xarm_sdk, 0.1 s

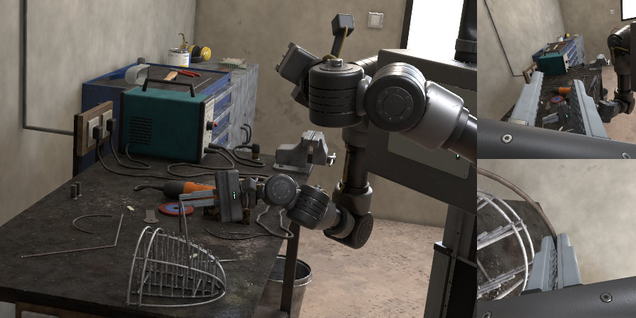R 471 -359 189, 91 -40 -13, -1 -34 94, 4. L 528 70 563, -44 -90 4, -82 38 -43, 30. Camera 1280 993 728, -55 -79 -27, -83 55 8
right.set_servo_cartesian([471.5, -359.2, 189.2, 98.0, -18.2, 63.9])
right.set_gripper_position(34)
left.set_servo_cartesian([528.2, 70.1, 563.1, -84.4, -64.3, 148.6])
left.set_gripper_position(234)

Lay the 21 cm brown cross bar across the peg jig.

right.set_servo_cartesian([464.0, -346.1, 161.4, 97.5, -17.8, 55.0])
right.set_gripper_position(0)
left.set_servo_cartesian([528.4, 69.9, 563.2, -84.4, -64.3, 148.6])
